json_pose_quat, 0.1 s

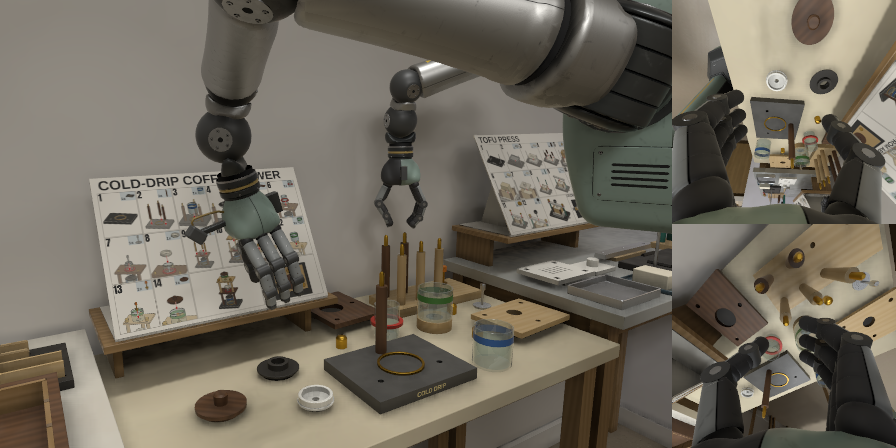R 568 -244 234, -2 0 -100, -79 -61 2, 35, tips 0 -27 145, 23 25 146, 0 25 147, -23 25 146. L 519 265 222, -10 -24 -97, 93 -38 0, 90, tips 0 55 145, 23 -53 147, 0 -53 147, -23 -53 147. Base. Camera -13 815 466, 58 -79 -20, -81 -59 -1
{"right": {"position": [0.568, -0.244, 0.234], "rotation": [0.006, 0.897, -0.441, -0.010], "gripper": 0.035, "thumb": [0.000, -0.027, 0.145], "index": [0.023, 0.025, 0.146], "middle": [0.000, 0.025, 0.147], "ring": [-0.023, 0.025, 0.146]}, "left": {"position": [0.519, 0.265, 0.222], "rotation": [0.074, 0.823, 0.553, -0.108], "gripper": 0.090, "thumb": [0.000, 0.055, 0.145], "index": [0.023, -0.053, 0.147], "middle": [0.000, -0.053, 0.147], "ring": [-0.023, -0.053, 0.147]}, "base": [0.000, 0.000, 0.000]}

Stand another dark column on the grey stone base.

{"right": {"position": [0.587, -0.291, 0.235], "rotation": [0.001, 0.897, -0.442, -0.004], "index": [0.023, 0.025, 0.147], "ring": [-0.023, 0.025, 0.147]}, "left": {"index": [0.023, -0.052, 0.147], "middle": [0.000, -0.052, 0.147], "ring": [-0.023, -0.052, 0.147]}}
